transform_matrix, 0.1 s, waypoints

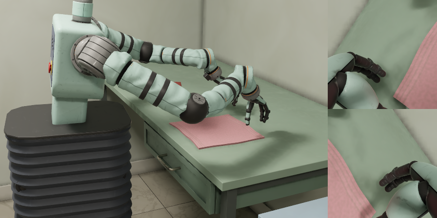R 631 -122 863, -5 -1 -100, 94 35 -5, 62, tips 13 2 105, 18 77 105, 3 77 105. L 602 94 863, -5 1 -100, -99 15 6, 62, tips 12 -2 104, 18 -77 106, 4 -77 106. Base. Camera -73 -1510 1445, 24 91 -33, 97 -25 0
right matrix: -0.349 0.936 -0.046 0.631 0.937 0.348 -0.010 -0.122 0.006 -0.046 -0.999 0.863; gripper: 0.062; thumb: 0.013 0.002 0.105; index: 0.018 0.077 0.105; middle: 0.003 0.077 0.105
left matrix: -0.153 -0.987 -0.054 0.602 -0.988 0.153 0.014 0.094 -0.005 0.055 -0.998 0.863; gripper: 0.062; thumb: 0.012 -0.002 0.104; index: 0.018 -0.077 0.106; middle: 0.004 -0.077 0.106
base: 0.000 0.000 0.000

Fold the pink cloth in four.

right matrix: -0.357 0.933 -0.038 0.655 0.934 0.357 -0.010 -0.125 0.004 -0.039 -0.999 0.853; index: 0.018 0.076 0.106
left matrix: -0.136 -0.990 -0.047 0.621 -0.991 0.136 0.013 0.072 -0.007 0.048 -0.999 0.853; gripper: 0.063; thumb: 0.012 -0.001 0.104
base: 0.000 -0.001 0.000
